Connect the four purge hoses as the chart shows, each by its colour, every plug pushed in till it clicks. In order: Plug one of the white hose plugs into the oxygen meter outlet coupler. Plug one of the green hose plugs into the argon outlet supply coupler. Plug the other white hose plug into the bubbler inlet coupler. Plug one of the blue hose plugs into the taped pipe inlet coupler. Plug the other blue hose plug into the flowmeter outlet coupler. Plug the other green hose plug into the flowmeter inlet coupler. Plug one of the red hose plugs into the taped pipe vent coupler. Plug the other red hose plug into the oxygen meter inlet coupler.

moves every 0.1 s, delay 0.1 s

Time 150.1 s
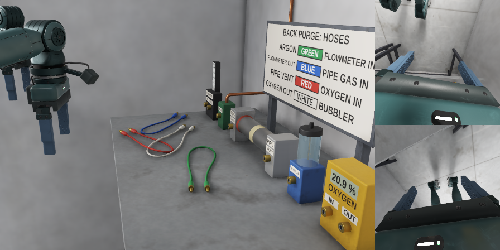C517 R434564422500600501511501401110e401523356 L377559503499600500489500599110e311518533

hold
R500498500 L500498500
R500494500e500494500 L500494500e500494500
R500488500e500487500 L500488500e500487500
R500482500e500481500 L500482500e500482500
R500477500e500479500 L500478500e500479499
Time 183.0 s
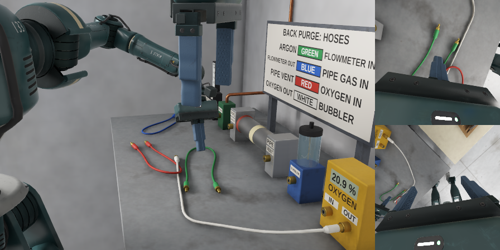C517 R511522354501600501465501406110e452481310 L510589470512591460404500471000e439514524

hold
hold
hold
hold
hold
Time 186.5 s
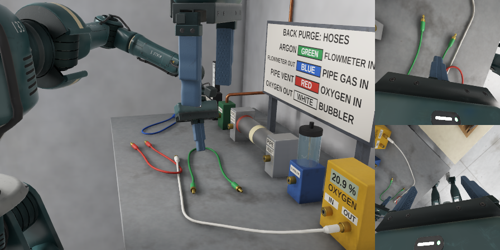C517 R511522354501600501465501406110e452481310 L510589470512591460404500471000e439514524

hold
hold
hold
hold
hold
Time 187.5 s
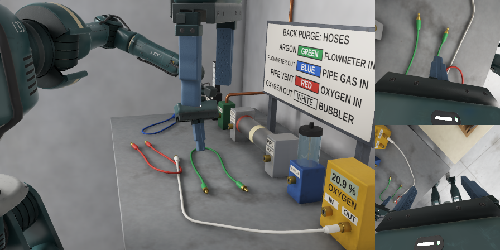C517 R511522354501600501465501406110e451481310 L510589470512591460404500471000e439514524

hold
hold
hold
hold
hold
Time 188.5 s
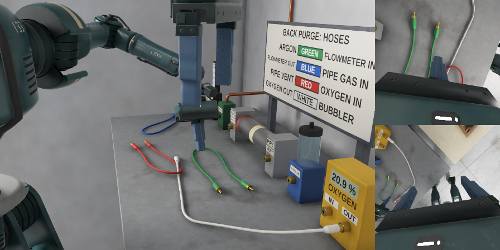C517 R511522354501600501465501406110e452481310 L510589470512591460404500471000e439514524

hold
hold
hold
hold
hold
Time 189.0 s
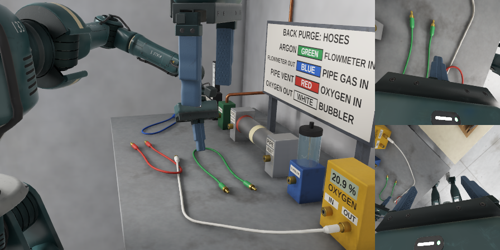C517 R511522354501600501465501406110e451481310 L510589470512591460404500471000e439514524

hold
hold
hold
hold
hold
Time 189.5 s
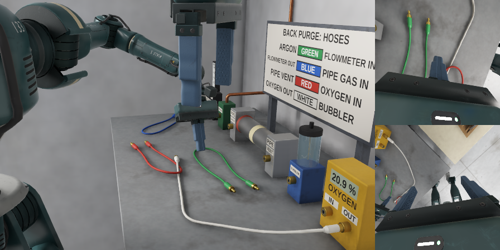C517 R511522354501600501465501406110e451481310 L510589470512591460404500471000e439514524

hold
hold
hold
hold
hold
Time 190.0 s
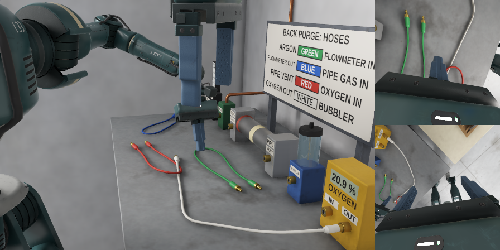C517 R511522354501600501465501406110e452481310 L510589470512591460404500471000e439514524

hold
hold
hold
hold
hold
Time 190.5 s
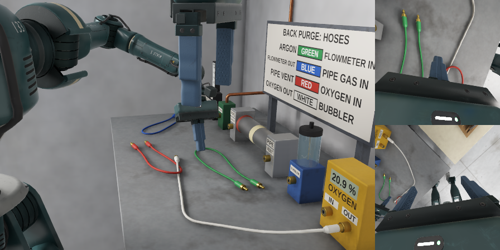C517 R511522354501600501465501406110e451481310 L510589470512591460404500471000e439514524

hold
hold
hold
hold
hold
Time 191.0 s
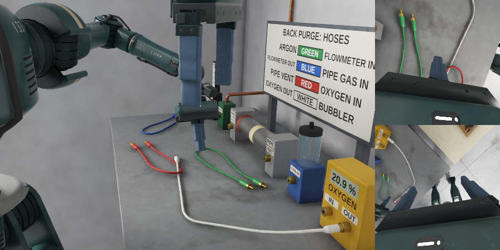C517 R511522354501600501465501406110e452481310 L510589470512591460404500471000e439514524

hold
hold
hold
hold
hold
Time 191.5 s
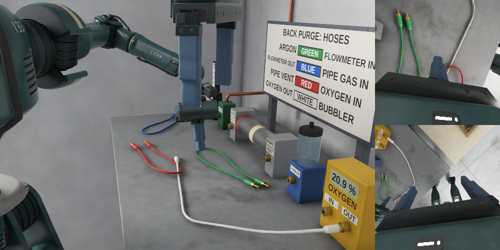C517 R511522354501600501465501406110e451481310 L510589470512591460404500471000e439514524

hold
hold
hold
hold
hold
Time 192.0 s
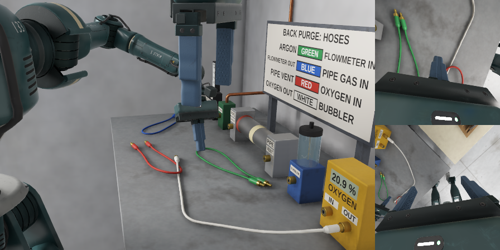C517 R511522354501600501465501406110e451481310 L510589470512591460404500471000e439514524

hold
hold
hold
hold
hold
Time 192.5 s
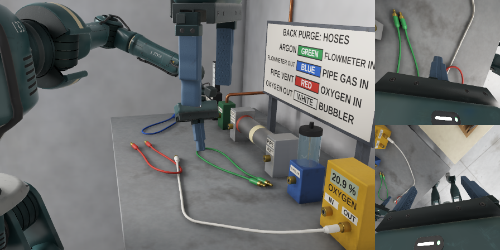C517 R511522354501600501465501406110e451481310 L510589470512591460404500471000e439514524

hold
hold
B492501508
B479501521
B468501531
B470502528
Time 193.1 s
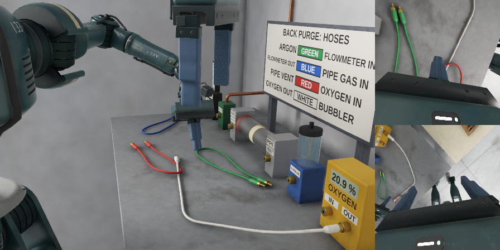C517 R510523358500600501467501405110e450481313 L506589474513591461405500468000e433514526

B483502516
hold
hold
hold
hold
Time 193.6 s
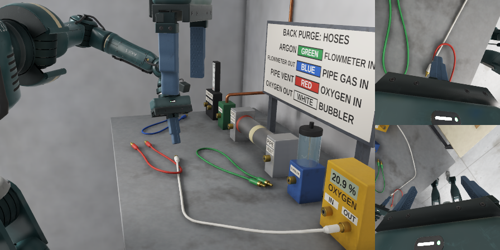C517 R504522368500600501473501404110e447481319 L493589483515591461407500463000e418514531

hold
hold
L500500500
hold
hold
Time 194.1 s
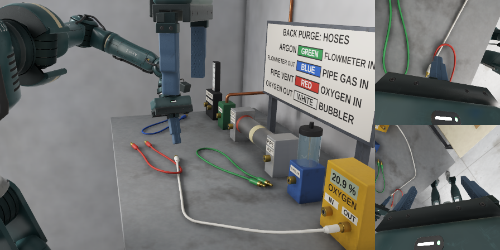C517 R503522368500600501473501404110e448481319 L493589483515591461407500463000e418514531

L508500500499499499528
L517499501497497499500
L531498502494495498500
L543498503492494497500
L551498504492493496500
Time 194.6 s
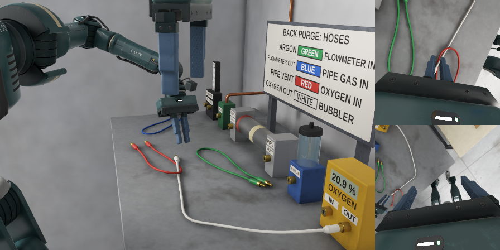C517 R503522368501600501473501404110e448481319 L500589484518589458409500459017e423515531

L553498504492492495500
L553499503491491494500
L549501501492492494500
L540507495493493495500
L530513489494494496500
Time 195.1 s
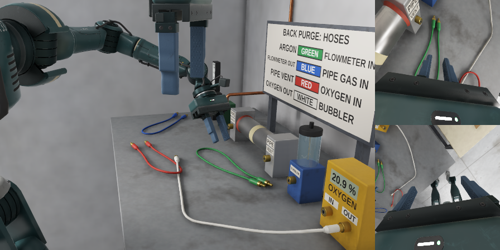C517 R503522368501600501473501404110e448481319 L528588486532579448415500447028e440518527

L521518486495494496500
L516520485496495496500
L511516487497496497500
L507511491498497498500
L503506496
